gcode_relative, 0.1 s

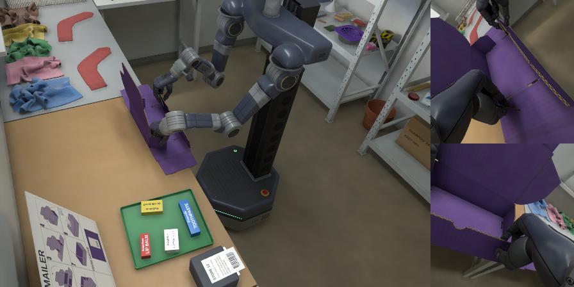R 457 -115 63, 14 5 -99, 98 -14 14, 0, tips 14 34 122, 17 52 123, 6 46 65, -9 40 58, -21 40 52. L 540 113 42, 8 0 -100, -9 100 -1, 0, tips 7 -34 123, 19 -39 121, 6 -45 63, -10 -43 55, -22 -42 51. Base. Camera 884 1059 1087, -38 -59 -72, -89 45 10

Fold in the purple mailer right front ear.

T1 G91 G1 X-1.2 Y1.3 Z0.2 A-1.2 B0.2 C1.5 S0.0
T1 M100 (thumb) -0.1 -2.9 0.8
T1 M100 (index) -0.7 3.2 1.8
T1 M100 (ring) -1.0 0.5 -0.5
